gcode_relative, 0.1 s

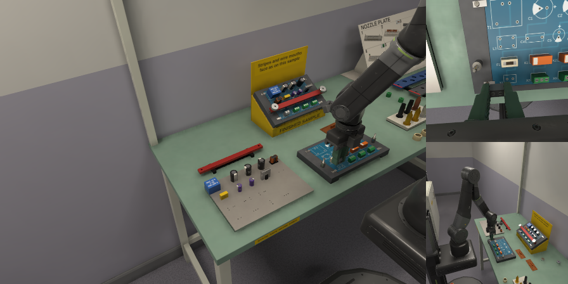R 339 45 57, 0 1 -100, -1 -100 -1, 19. Base. Camera -99 684 693, 72 -33 -61, -48 -88 -8

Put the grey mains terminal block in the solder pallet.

G91 G1 X0.0 Y-5.5 Z-4.7 A0.0 B0.0 C0.0 S0.0
